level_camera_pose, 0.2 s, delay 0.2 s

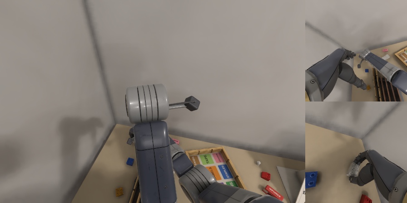R -94 739 509, 0 100 0, -65 0 76, 43, tips 15 15 124, 24 73 125, 7 72 125, -10 40 61, -21 40 55. L -13 379 310, 0 100 0, 15 0 -99, 96, tips 15 12 123, 21 -106 124, 4 -106 125, -13 -107 122, -28 -104 102. Base. Camera 760, 0 65 76, 100 0 0
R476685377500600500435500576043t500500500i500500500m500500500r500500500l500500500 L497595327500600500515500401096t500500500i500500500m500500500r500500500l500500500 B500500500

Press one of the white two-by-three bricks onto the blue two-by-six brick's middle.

R477681377500600500435500576028t501517497i499491498m500490497r500501497l500501497
